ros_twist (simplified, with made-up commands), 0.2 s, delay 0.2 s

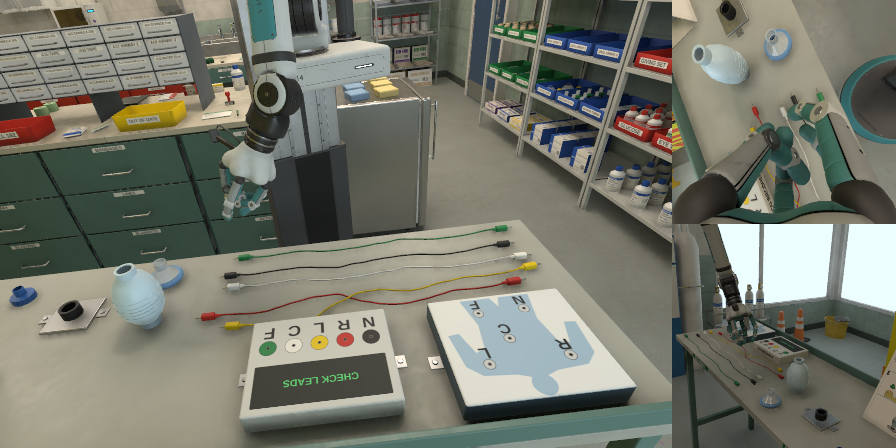R 400 -297 1015, -12 -52 -85, 17 83 -53, 31, tips 0 29 97, 20 -6 147, 17 23 147, 7 -10 114, -20 -6 147. Base. Camera 1098 -315 1381, -79 27 -54, 38 92 -10

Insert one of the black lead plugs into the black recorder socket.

twist: {linear: {x: 0.005, y: -0.009, z: -0.207}, angular: {x: -0.43, y: 0.11, z: -0.16}}
gripper: {position: 0.036}
thumb: {thumb_x: 0.000, thumb_y: 0.000, thumb_z: 0.000}
index: {index_x: 0.000, index_y: 0.000, index_z: 0.000}
middle: {middle_x: 0.000, middle_y: 0.000, middle_z: 0.000}
ring: {ring_x: 0.000, ring_y: 0.000, ring_z: 0.000}
little: {little_x: 0.000, little_y: 0.000, little_z: 0.000}
cmd_vel: {linear: {x: 0.000, y: 0.000}, angular: {z: 0.00}}
